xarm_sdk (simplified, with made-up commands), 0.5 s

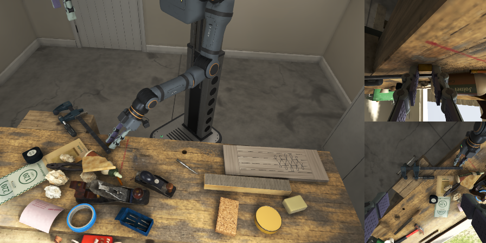R 606 32 459, 0 0 -100, 0 100 0, 106. L 633 228 22, 73 -11 -67, 14 99 -1, 21. Camera 848 870 790, -47 -51 -72, -76 65 3
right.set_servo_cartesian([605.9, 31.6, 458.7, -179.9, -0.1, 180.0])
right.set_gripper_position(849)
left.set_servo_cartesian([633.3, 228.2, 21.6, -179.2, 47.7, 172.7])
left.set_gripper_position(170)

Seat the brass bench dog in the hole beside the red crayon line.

right.set_servo_cartesian([606.1, 31.8, 458.7, -179.9, -0.2, 180.0])
left.set_servo_cartesian([633.8, 228.1, 21.2, -179.1, 47.7, 172.7])
left.set_gripper_position(364)
